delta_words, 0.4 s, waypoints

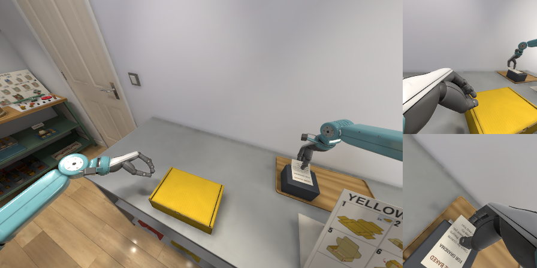R 469 509 392, -17 91 -38, 36 42 83, 23, tips 15 29 125, 21 66 125, 4 67 125. L -198 442 305, 74 64 -22, -37 12 -92, 2, tips 15 -38 124, 21 -55 125, 4 -56 125. Base. Camera 604, 0 64 77, 100 0 0

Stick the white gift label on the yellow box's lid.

R right 1 up 9 away 2 close 15t500508500i500492500m500492500 L right 0t500500500i500500500m500500500 B500500500
